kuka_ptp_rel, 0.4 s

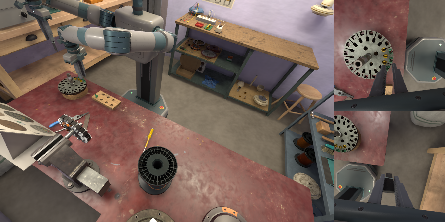R joints 115 74 -84 124 -67 110 -126, 416 -409 229, 0 0 -100, 0 -100 0, 25. L joints 109 -1 -101 101 -73 75 19, 466 -136 98, 0 0 -100, -98 -19 0, 17. Torso joints 543. Base. Camera 961 637 747, -62 -22 -75, -46 88 13

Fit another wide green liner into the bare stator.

R: PTP_REL {A1 -0.01, A2 0.12, A3 0.01, A4 -0.02, A5 -0.02, A6 0.01, A7 -0.13}
R: GRIP(15.8)
L: PTP_REL {A1 -0.44, A2 10.63, A3 -1.13, A4 6.19, A5 -2.07, A6 0.52, A7 -11.22}
L: GRIP(19.7)
